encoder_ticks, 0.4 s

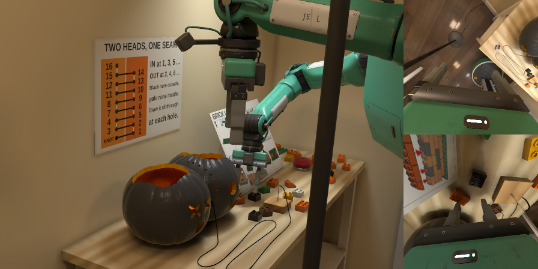R joints 61 65 -92 119 -110 55 -20, 453 -261 812, 8 28 -96, -97 25 -1, 50. L joints 118 64 -106 97 103 -98 33, 566 418 1163, 0 0 -100, 0 -100 0, 110. Torso joints 668. Base. Camera 636 1219 1345, -2 -97 -24, -100 1 5
2743,2791,1000,3398,802,2677,1815,50,3394,2772,845,3153,3225,932,2421,110,668,0,0,2048

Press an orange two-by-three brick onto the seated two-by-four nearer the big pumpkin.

2785,2749,983,3370,820,2788,1654,50,3395,2772,845,3152,3225,932,2421,110,668,0,0,2048
